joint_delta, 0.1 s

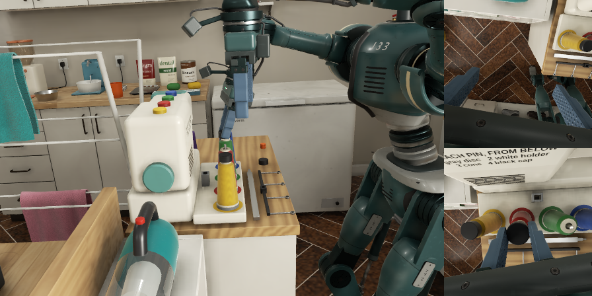R joints 106 8 -100 86 -91 79 76, 507 34 195, 31 1 -95, 4 -100 0, 30. L joints 133 43 -121 77 -61 97 -167, 501 306 328, 0 0 -100, -26 -96 0, 110. Torso joints 439. Base. Camera 618 960 480, -10 -94 -33, -99 13 -5

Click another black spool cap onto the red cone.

R491501493506490491507470 B500500500
